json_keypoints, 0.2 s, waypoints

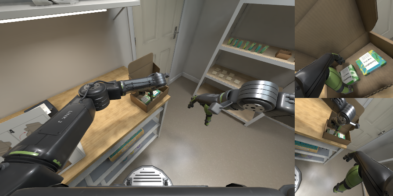R 352 -239 1035, -8 -3 -100, 94 34 -8, 91, tips 15 -6 124, 24 100 126, 6 99 125, -10 40 66, -21 40 59. L 578 5 916, 0 -1 -100, -68 -74 1, 79, tips 15 1 124, 24 -94 125, 6 -94 125, -10 -40 66, -22 -39 59. Base. Head 0 48. Camera 102 -3 1423, 67 0 -74, 0 -100 0
{"right": {"points": [361.1, -234.8, 1154.2, 300.1, -257.4, 1039.1, 404.1, -219.7, 1030.0], "thumb": [15.1, -6.4, 124.4], "index": [23.5, 99.8, 125.6], "middle": [6.0, 99.5, 125.0], "ring": [-10.2, 40.1, 66.3], "little": [-21.2, 39.5, 59.2]}, "left": {"points": [578.3, 5.2, 1036.1, 544.0, -32.0, 916.4, 611.4, 41.1, 915.7], "thumb": [15.0, 0.5, 124.4], "index": [23.9, -93.9, 125.4], "middle": [6.5, -93.9, 125.4], "ring": [-10.0, -40.5, 66.1], "little": [-21.7, -38.8, 59.3]}, "base": [0.0, 0.0, 0.000], "head": [-0.002, 0.837]}

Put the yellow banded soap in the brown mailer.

{"right": {"points": [361.0, -234.7, 1154.2, 300.2, -257.3, 1039.1, 403.8, -219.7, 1030.1], "thumb": [15.1, -6.3, 124.5], "index": [23.4, 99.5, 125.1], "middle": [5.9, 99.7, 125.0], "ring": [-10.3, 39.9, 66.1], "little": [-20.9, 39.6, 59.3]}, "left": {"points": [574.8, 2.9, 1055.8, 538.8, -38.1, 936.2, 611.4, 40.7, 935.4], "thumb": [15.0, 6.5, 124.4], "index": [23.9, -99.9, 125.4], "middle": [6.5, -99.9, 125.4], "ring": [-10.1, -40.2, 65.9], "little": [-21.4, -38.8, 59.4]}, "base": [-0.1, 0.0, 0.000]}
